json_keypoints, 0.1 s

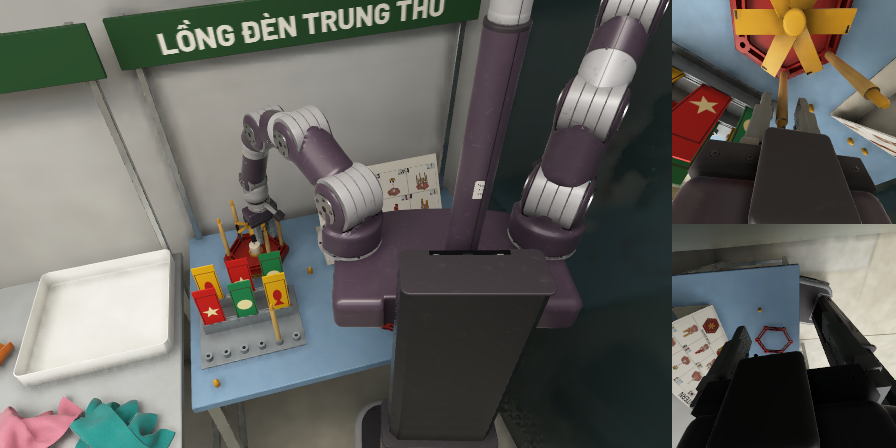R 260 -310 384, 0 0 -100, -93 -38 0, 94. L 407 464 141, -1 0 -100, 64 -76 0, 32. Base. Camera -590 164 1140, 72 6 -69, 4 -100 -5
{"right": {"points": [260.0, -310.2, 503.6, 312.8, -288.4, 383.6, 207.3, -331.7, 383.5]}, "left": {"points": [408.5, 464.7, 261.4, 423.8, 444.4, 141.3, 390.4, 484.0, 141.5]}, "base": [0.0, 0.0, 0.000]}

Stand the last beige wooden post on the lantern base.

{"right": {"points": [260.0, -310.3, 503.5, 312.9, -288.5, 383.6, 207.4, -331.7, 383.4]}, "left": {"points": [408.6, 465.2, 277.2, 423.9, 444.8, 157.1, 390.5, 484.4, 157.3]}, "base": [-0.1, -0.2, 0.000]}
